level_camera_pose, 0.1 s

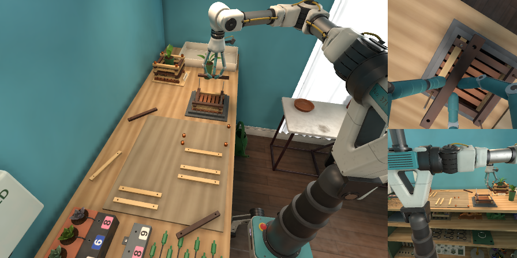R 117 560 939, 1 100 6, -17 6 -98, 17, tips 0 -17 199, 11 8 198, -12 8 198. Base. Camera 721, 2 71 70, 100 -3 0
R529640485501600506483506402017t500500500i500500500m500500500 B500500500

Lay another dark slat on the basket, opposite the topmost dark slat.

R529641486500600506483506402002t500505498i497496499m502496499
